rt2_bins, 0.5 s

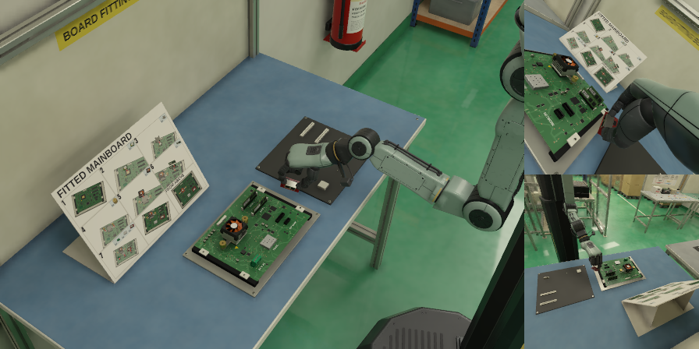R 562 -144 84, 28 -9 -96, 96 -6 28, 14, tips 19 33 148, 20 78 150, 8 54 76, -13 52 68. Camera 454 1084 1387, 11 -69 -72, -99 -16 1

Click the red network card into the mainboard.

0 128 148 128 122 149 195 255 128 128 128 128 128 128 128 128 128 128 128 128
